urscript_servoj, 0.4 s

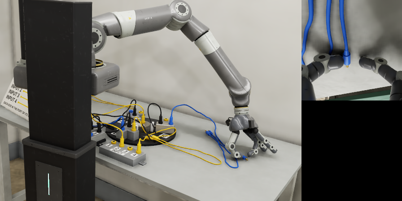R joints 33 73 -33 80 17 36 -32, 359 -574 8, -20 -24 -95, 73 -68 2, 26, tips 0 -26 158, 30 124 157, 0 23 160, -30 125 157. Torso joints 881. Base. Camera -1023 -729 636, 88 38 -30, 41 -91 6
servoj([0.5790, 1.2822, -0.5782, 1.3946, 0.2957, 0.6286, -0.5650])
rq_move(211)
set_thumb([0.000, -0.026, 0.158])
set_index([0.030, 0.124, 0.157])
set_middle([0.000, 0.023, 0.160])
set_ring([-0.030, 0.125, 0.157])
set_torso([0.881])
set_base([0.000, 0.000, 0.0000])

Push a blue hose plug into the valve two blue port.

servoj([0.5816, 1.2853, -0.5746, 1.3860, 0.2948, 0.6257, -0.5687])
set_index([0.030, 0.125, 0.158])
set_base([0.000, 0.000, 0.0003])
